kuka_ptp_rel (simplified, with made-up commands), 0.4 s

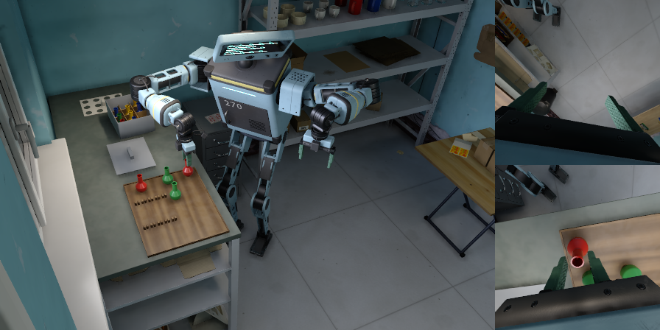R joints 114 32 -97 109 89 -84 114, 448 -114 94, -1 -1 -100, 59 80 -1, 39. L joints 21 111 12 112 113 -90 25, 378 456 262, 0 0 -100, 0 100 0, 110. Torso joints 439. Base. Camera 1763 779 1376, -70 -32 -64, -43 90 3

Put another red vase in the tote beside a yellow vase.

R: PTP_REL {A1 -0.30, A2 -0.01, A3 -0.14, A4 -0.11, A5 -0.30, A6 0.22, A7 -0.06}
R: GRIP(0.0)
